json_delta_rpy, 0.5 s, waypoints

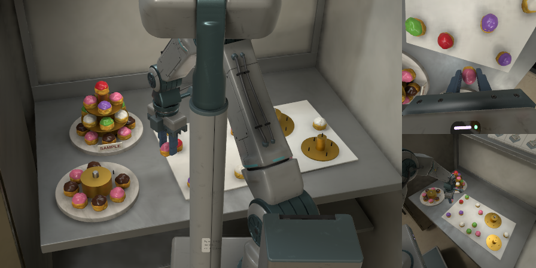R 511 246 83, 0 -1 -100, -75 -67 0, 32. Camera -719 163 1068, 79 0 -61, 0 -100 1

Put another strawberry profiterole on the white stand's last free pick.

{"arm": {"position": {"x": -27.4, "y": 136.9, "z": 9.8}, "rotation": {"roll": 0.5, "pitch": 0.0, "yaw": -2.0}, "grip": 0.26}}
